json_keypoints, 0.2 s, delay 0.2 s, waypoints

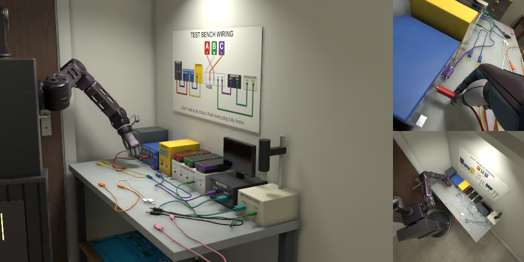R 352 -484 44, 20 -26 -94, -96 -24 -14, 0, tips 11 36 105, 13 49 106, 5 37 62, -9 34 55, -18 33 50. Base. Camera -1546 -235 523, 95 -25 -19, -26 -97 0
{"arm": {"points": [327.9, -451.9, 157.3, 361.7, -481.2, 45.5, 342.4, -486.1, 42.8], "thumb": [10.6, 35.8, 105.3], "index": [13.1, 48.9, 106.4], "middle": [5.0, 36.7, 62.2], "ring": [-8.6, 33.7, 55.3], "little": [-18.1, 32.8, 50.1]}, "base": [0.0, 0.0, 0.000]}

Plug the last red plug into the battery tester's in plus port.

{"arm": {"points": [330.5, -455.5, 157.3, 363.3, -487.5, 45.9, 343.9, -491.5, 43.2], "thumb": [14.6, 54.8, 98.4], "index": [17.1, 27.9, 98.4], "middle": [5.0, 36.7, 60.2], "ring": [-8.6, 33.7, 53.3], "little": [-18.1, 32.8, 48.1]}, "base": [0.4, -0.1, 0.000]}
